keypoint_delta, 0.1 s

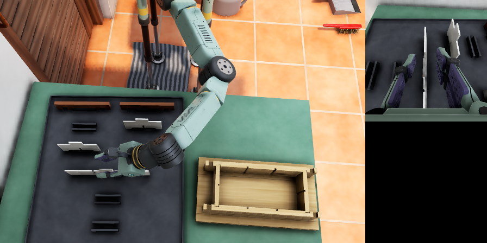R -213 936 239, -77 64 0, 0 0 100, 38. Base. Camera 1048, 2 93 38, 100 -2 0

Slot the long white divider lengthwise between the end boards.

R499528500500500500500500500 B500500500
